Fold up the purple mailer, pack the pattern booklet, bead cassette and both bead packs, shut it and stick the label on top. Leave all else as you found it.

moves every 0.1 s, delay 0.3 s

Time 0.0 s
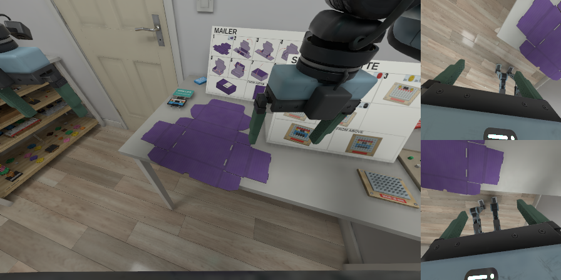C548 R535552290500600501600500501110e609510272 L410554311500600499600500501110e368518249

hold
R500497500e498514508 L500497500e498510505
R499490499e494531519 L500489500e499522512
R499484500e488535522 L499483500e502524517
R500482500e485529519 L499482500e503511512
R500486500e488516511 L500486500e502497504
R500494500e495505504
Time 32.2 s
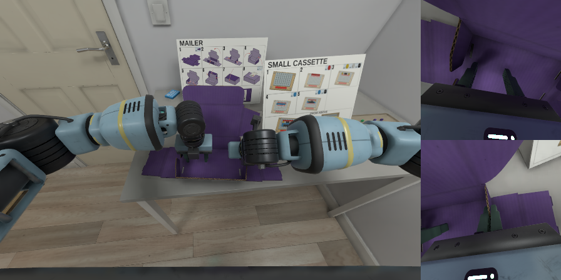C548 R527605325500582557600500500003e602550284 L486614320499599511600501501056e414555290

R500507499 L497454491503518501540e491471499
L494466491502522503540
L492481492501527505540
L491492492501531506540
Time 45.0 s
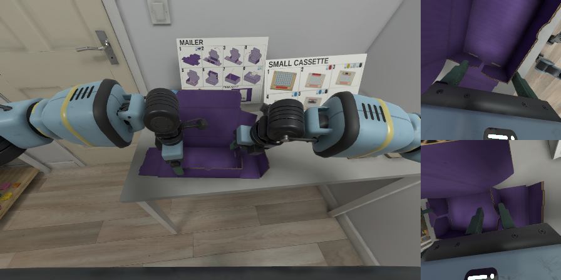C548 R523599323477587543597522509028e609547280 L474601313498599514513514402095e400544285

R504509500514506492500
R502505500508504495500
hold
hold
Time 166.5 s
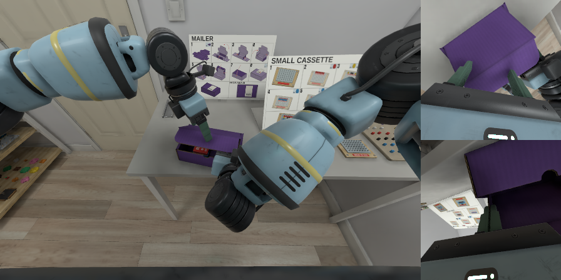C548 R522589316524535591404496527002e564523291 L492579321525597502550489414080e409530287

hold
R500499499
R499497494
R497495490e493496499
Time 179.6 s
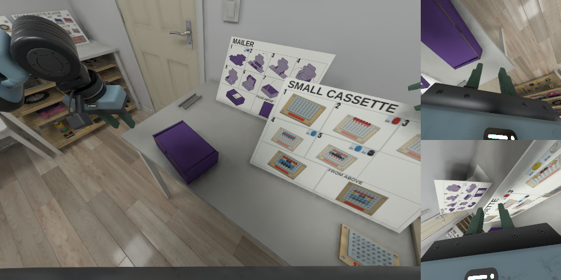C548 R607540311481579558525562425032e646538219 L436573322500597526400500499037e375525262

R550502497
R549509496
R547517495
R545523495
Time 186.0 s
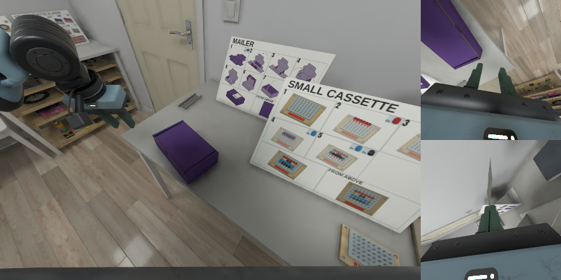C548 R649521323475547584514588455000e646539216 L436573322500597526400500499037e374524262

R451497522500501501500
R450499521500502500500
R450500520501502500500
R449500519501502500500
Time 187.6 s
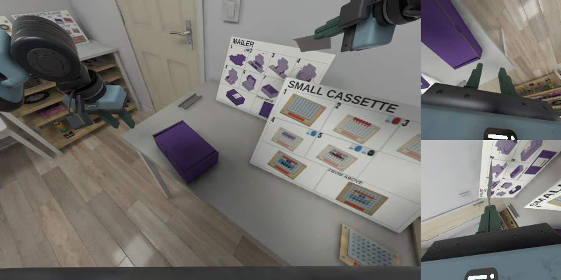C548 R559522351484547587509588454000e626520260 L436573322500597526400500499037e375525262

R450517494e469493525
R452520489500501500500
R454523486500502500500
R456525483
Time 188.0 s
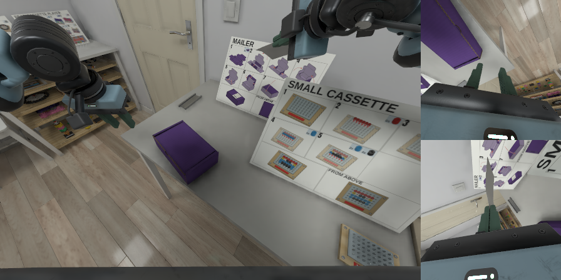C548 R536528350486547587508588454000e613516272 L436573323500597526400500499037e375525262

R457527481500501500500
R458527480501501500500e464499517
R458527480500501500500e459495515
R458527479500501500500e456500515
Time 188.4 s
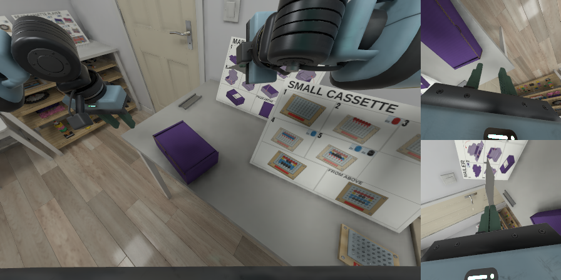C548 R516539343488547587507588453000e598517282 L436573323500597526400500499037e375525262

R459528479500501500500e455505514 L502501503500501500500
R461529478500501500500 L516504515498506500500
R462527477500501500500 L530507529497512500500
R467528476 L537509535496514501500
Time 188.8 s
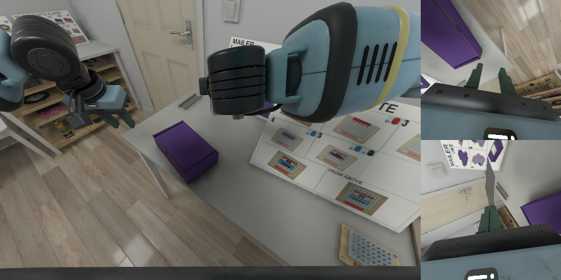C548 R498551334490547588506588454000e580517288 L436573323500597526400500500037e375525262

R470528474 L537509536496515501500
R472528473 L537508536497515500500
R474526474e462507499 L534508533497513500500e542502525
R484517484e476500497 L521505520498508500500e527499515
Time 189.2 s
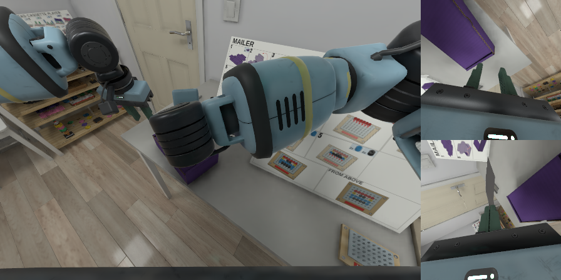C548 R484562325491547588506588453000e566521291 L448576335503598520401500517037e385525273

R495505494 L508501507500503500500e510500505
hold
R500499500
L499500500
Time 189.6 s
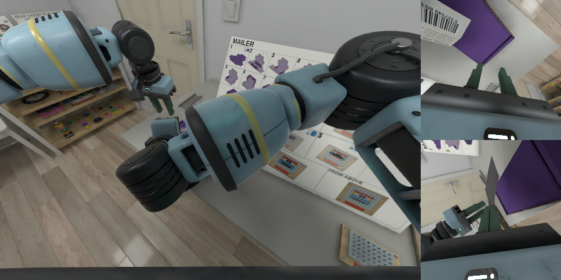C548 R476571316491547588506588453000e551525291 L460579346506599516405500532037e402526284

hold
hold
L498501500
hold
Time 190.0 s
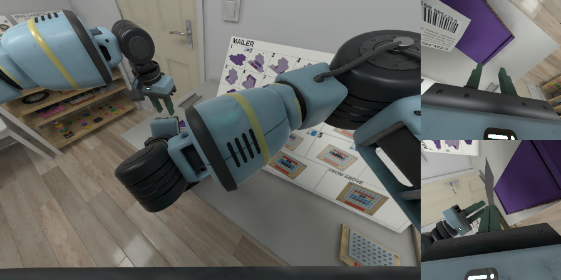C548 R476570316491547588506588453000e551524291 L460579346506598516405500532037e402526283

hold
hold
R498517499498501500500
R496532498496501500500
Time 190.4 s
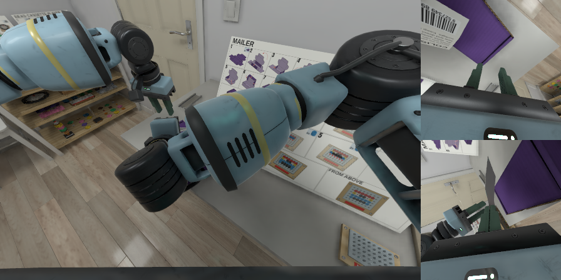C548 R476570316490547588506588453000e551524291 L459579346506598516405500532037e401526283

R495533495496500500500 L500500500
R495526491496499500500 L503500498
R496523491497500500500 L517504490
R497521493497500500500 L533509481
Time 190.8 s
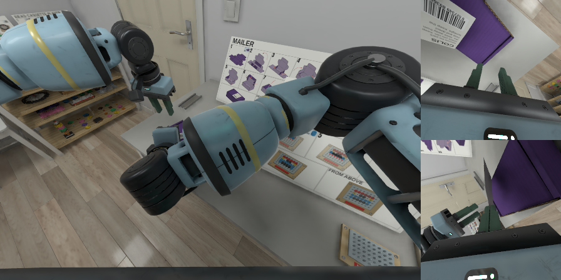C548 R474581315491551586505586449000e549531292 L459579346506598516405500532037e401526283

R498519495497500499500 L540511477
R499516497 L541511477
R499510499499500500500 L541511477e522499508
L537510479e521499507
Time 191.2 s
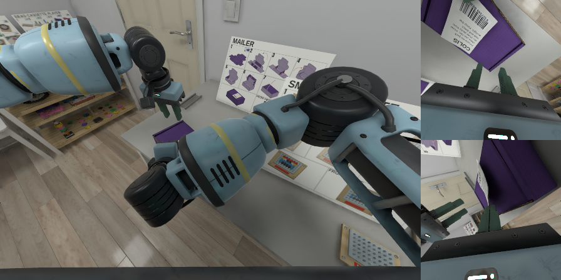C548 R473589312491554583506584446000e547535292 L469581341506599516405500532037e404527285

R500500500 L523506486e514498504
Le503501501
hold
hold
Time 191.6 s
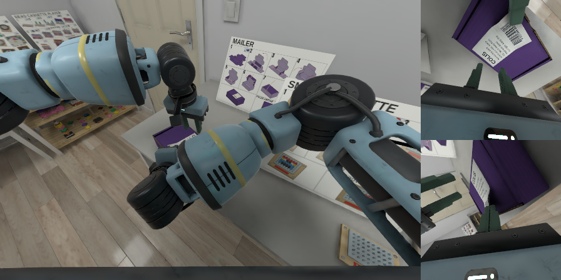C548 R472593312492556583506583445000e545538292 L485586332506598517405500532037e412528288

L500501500
hold
hold
L497515498500501500500
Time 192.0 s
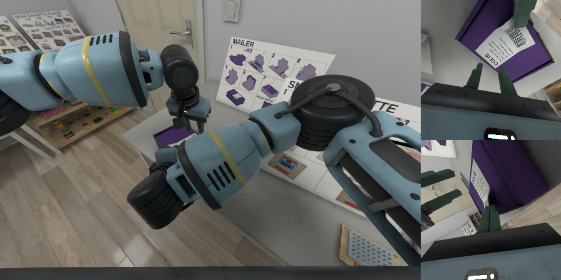C548 R472593312491556583506583445000e545538292 L486586331506598517405500532037e414528288

L495529497500502500500
L496526498
L499515500e498505500
L500511500e502502501
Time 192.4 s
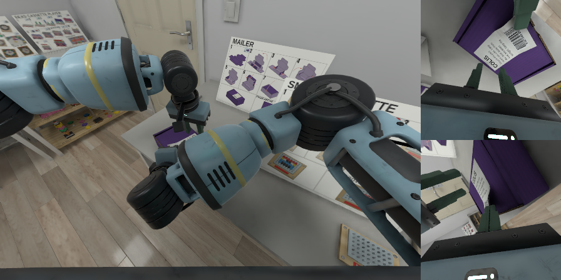C548 R472593312491556583506583445000e545538292 L485593330506598516406500533037e412531289

L500510499
L500507500
R500499500500500500514
R500496500
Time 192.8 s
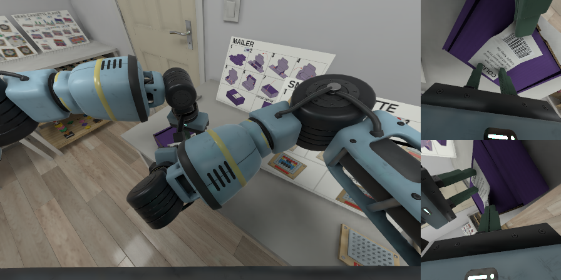C548 R472593312491556583506583445000e545538292 L484597330506598517406500534036e412533289

R500495499
L500507500
R500498497
R501499490498500500500
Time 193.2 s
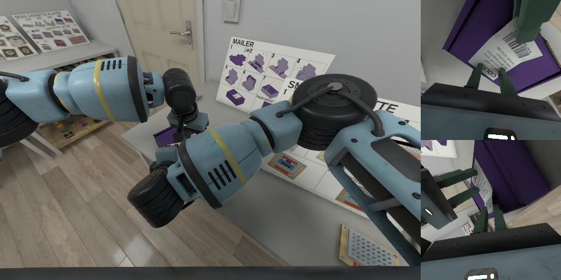C548 R472592312491556583506583445014e546537292 L484598330507598516406501534036e412533289

R503499481495500500500 L499506499
R507497474492500499500 L495499496
R512493471490500499500e506485500 L490492491
R517488468487500498500e509475499 L485493488
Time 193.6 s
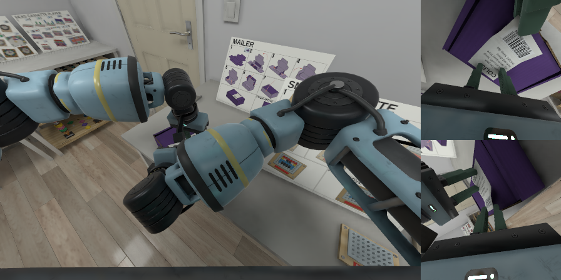C548 R473591307491558581506581442014e546537292 L484598330507598517406501534036e412533289

R521485466485501498526e515482501 L483501486
R525483468485501498500e521481500 L488510491
R527482471485500498500e524474498 L495512496
R520485479489500499500 L499507499
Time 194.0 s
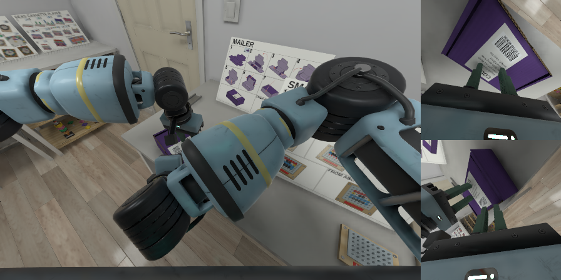C548 R480586293493572569508569428015e550530292 L479596325506598517406500534037e405532286

R509493491
hold
hold
hold
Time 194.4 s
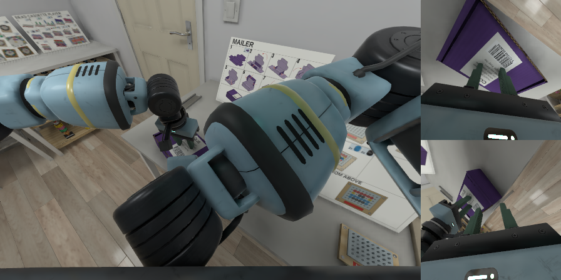C548 R488580284494582557509557419040e557523292 L477598325507598517406501533036e403533286

hold
L499510499
L499513499499501502500
L499514499
L498512498
L493505494
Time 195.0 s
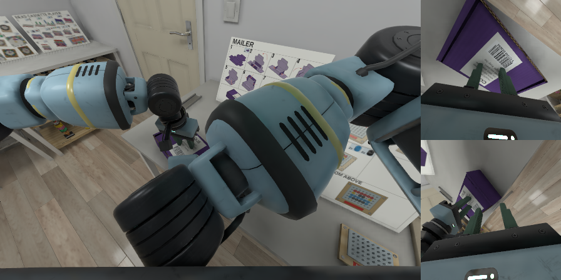C548 R488580284494582557509557419040e557523292 L478598325507598517406501534036e404533286

L488499489499500502500
L483499486
L481503486
L487509490
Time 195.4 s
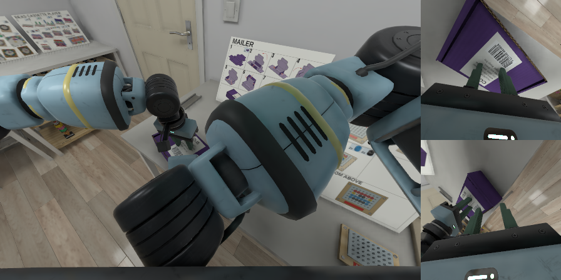C548 R488580284494582557509557419040e557523291 L475598322506599516406500534037e401532284

L494513495
L497514497e499502500
L497511497
L497495497
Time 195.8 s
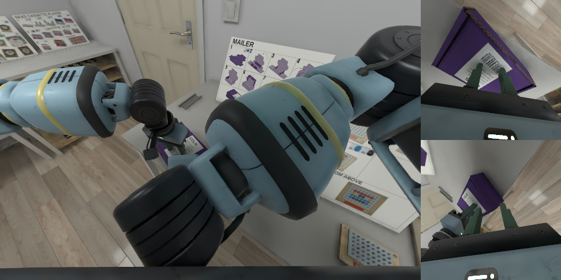C548 R488580284494582557509557419040e557523292 L470598319507598517406500534037e395533282

L495476498
L490462507
L482463513
L474469518e488486489
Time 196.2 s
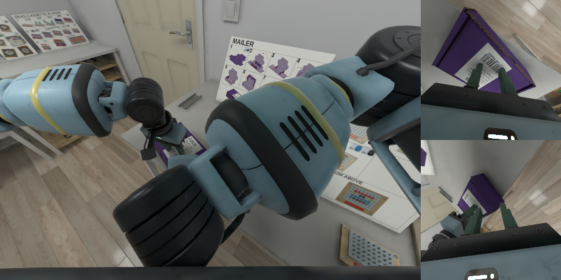C548 R488580284494582557509557419040e557523291 L469593318506599516406500534037e395530280

L470475521
L468477523
L470478521
L482487513
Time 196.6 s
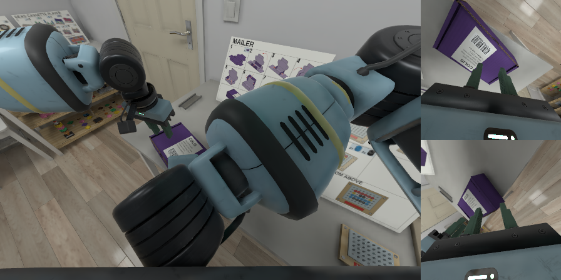C548 R488580284494582557509557419040e557523291 L459579325505599516406500534037e390525276

L494496504
hold
hold
hold
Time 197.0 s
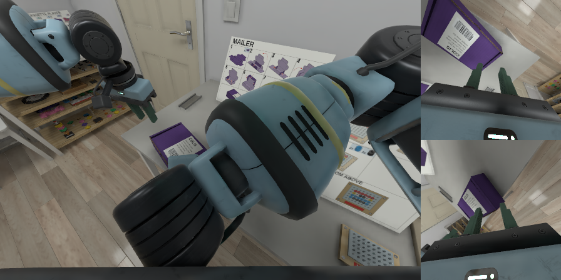C548 R488580284494582557509557419040e557523291 L450573331505599516406500534037e388524274

hold
L502500500
hold
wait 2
L510511489500501500500
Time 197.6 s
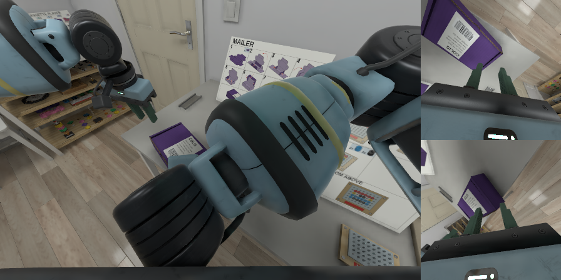C548 R488580284494582557509557419040e557523291 L451573331505599516406500534037e388524274

L520522478
L524526473500502500500e504504504
L524524474
L522525475500501500500
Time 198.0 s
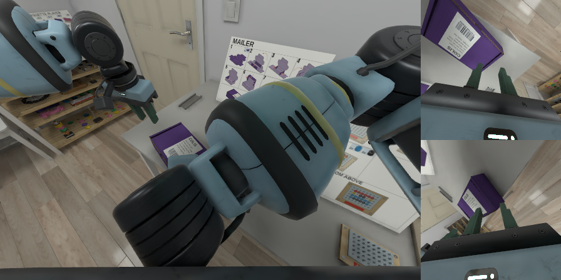C548 R488580284494582557509557419040e557523291 L454577327505599516406500535037e388525275

L520528477
L513529485500501500500
L506529494
L501524499
